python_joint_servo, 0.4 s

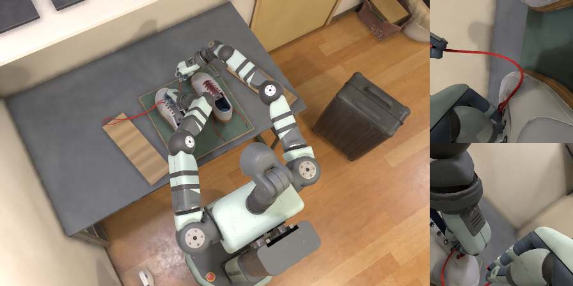R joints 100 16 68 39 29 -57 -105, 657 -67 921, 3 30 -95, 22 93 30, 0, tips 10 35 106, 14 43 105, 5 37 57, -8 35 50. L joints 104 -17 54 54 71 16 -34, 626 19 840, 13 51 -85, -99 14 -6, 0, tips 12 -36 105, 14 -44 106, 6 -37 59, -8 -33 53. Torso joints 639. Base. Camera -30 280 2260, 27 -23 -94, -51 -86 6
right.servo_j([1.737, 0.287, 1.185, 0.684, 0.499, -0.999, -1.837])
right.gripper.move(0.000)
right.move_thumb(0.010, 0.035, 0.106)
right.move_index(0.014, 0.043, 0.105)
right.move_middle(0.005, 0.037, 0.057)
right.move_ring(-0.008, 0.035, 0.050)
left.servo_j([1.808, -0.300, 0.938, 0.941, 1.242, 0.284, -0.595])
left.gripper.move(0.000)
left.move_thumb(0.012, -0.036, 0.105)
left.move_index(0.014, -0.044, 0.106)
left.move_middle(0.006, -0.037, 0.059)
left.move_ring(-0.008, -0.033, 0.053)
torso.move(0.639)
base.move(0.000, 0.000, 0.000)

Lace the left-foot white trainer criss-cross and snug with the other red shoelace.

right.servo_j([1.737, 0.287, 1.184, 0.683, 0.499, -1.000, -1.836])
right.move_thumb(0.013, 0.046, 0.103)
right.move_index(0.015, 0.034, 0.102)
right.move_middle(0.005, 0.037, 0.056)
right.move_ring(-0.009, 0.035, 0.050)
left.servo_j([1.859, -0.114, 1.027, 1.142, 1.107, 0.274, -0.571])
left.move_thumb(0.014, -0.047, 0.102)
left.move_index(0.016, -0.033, 0.102)
left.move_middle(0.006, -0.037, 0.055)
left.move_ring(-0.008, -0.034, 0.050)
